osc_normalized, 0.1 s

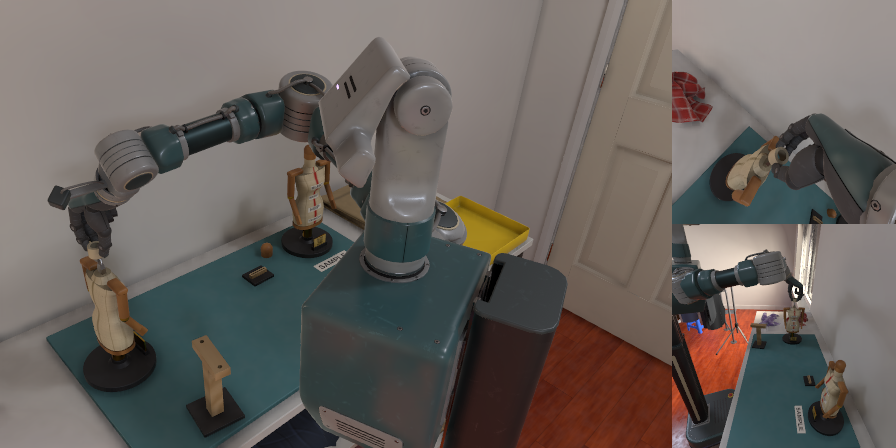R 595 -52 301, 1 -1 -100, 98 -20 1, 17, tips 15 30 124, 23 64 125, 6 60 125, -10 43 56, -22 42 51. Base. Camera -102 528 891, 34 -77 -54, -90 -43 5

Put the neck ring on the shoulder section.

[-0.001, 0.001, -0.013, 0.000, 0.000, 0.000, 0.94, 0.000, 0.000, 0.000, 0.000, 0.000, 0.000, 0.000, 0.000, 0.000, 0.000, 0.000, 0.000, 0.000, 0.000, 0.000, 0.000, 0.000, 0.000]
